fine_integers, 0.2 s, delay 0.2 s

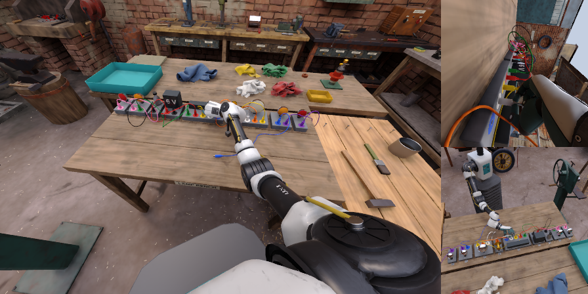R 759 -265 863, 83 -19 -52, 33 93 18, 0, tips 16 37 105, 19 55 107, 7 44 63, -10 42 56, -22 42 51. Base. Camera 98 -33 1391, 57 -27 -77, -39 -92 3
75914,-26531,86317,4641,20633,-75,0,1579,3739,10536,1882,5461,10700,686,4430,6317,-991,4245,5595,-2189,4180,5100,0,0,0

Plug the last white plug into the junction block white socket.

74915,-26282,86829,4619,20717,-112,2788,1598,1631,10621,1581,7619,10787,569,4372,7309,-978,4015,6264,-2184,3928,5678,2,2,0
